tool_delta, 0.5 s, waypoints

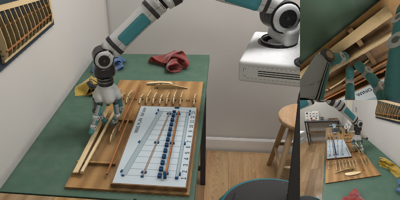R -191 802 1414, 0 100 0, 98 0 -18, 19, tips 0 -18 147, 109 -35 133, 10 14 146, -11 14 146, -110 -36 132. Base. Camera 840, -2 46 89, 100 5 0

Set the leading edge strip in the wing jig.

R500501503500500500492t500505500i504499496m497496500r502497500l498499497 B500500500
